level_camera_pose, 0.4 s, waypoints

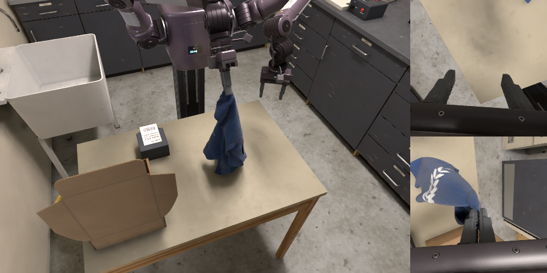R 71 543 686, 18 85 -50, 29 -53 -80, 2. L 273 727 892, 0 100 0, -98 0 18, 69. Base. Camera 1759, 0 74 67, 100 0 0
R518636422518585450529447420002 L568682473500600500402500518069 B500500500

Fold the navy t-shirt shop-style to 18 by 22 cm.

R520618423522575438526434429001
